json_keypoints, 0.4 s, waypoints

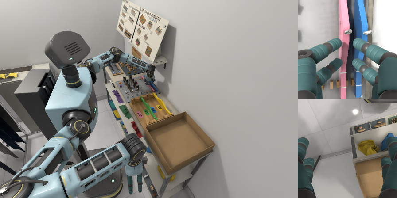R 290 -375 215, 0 0 -100, 0 100 0, 112, tips 19 -66 131, 19 66 131, -19 66 131, -19 -66 131. L 554 490 56, 10 44 -89, 93 26 24, 16, tips 19 16 131, 19 -16 131, -19 -16 131, -19 16 131. Base. Camera 260 -618 874, 20 71 -67, 98 -20 7
{"right": {"points": [290.3, -375.1, 334.6, 290.1, -440.9, 214.5, 290.0, -309.2, 214.6], "thumb": [18.6, -65.8, 131.2], "index": [18.6, 65.7, 131.2], "middle": [-18.6, 65.7, 131.2], "ring": [-18.6, -65.7, 131.2]}, "left": {"points": [541.3, 437.3, 163.0, 570.5, 495.1, 60.4, 537.1, 485.7, 51.9], "thumb": [18.6, 15.8, 131.1], "index": [18.6, -16.2, 130.6], "middle": [-18.6, -16.1, 130.7], "ring": [-18.6, 16.3, 130.9]}, "base": [0.0, 0.0, 0.000]}

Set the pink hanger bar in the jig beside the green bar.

{"right": {"points": [290.1, -375.0, 334.6, 290.0, -440.8, 214.6, 289.9, -309.1, 214.7]}, "left": {"points": [540.5, 436.9, 144.6, 569.2, 494.6, 41.9, 536.8, 485.5, 33.6], "thumb": [18.6, 13.4, 131.1], "index": [18.6, -14.4, 130.7], "middle": [-18.6, -14.3, 130.7], "ring": [-18.6, 13.9, 131.0]}, "base": [-0.1, 0.2, 0.000]}
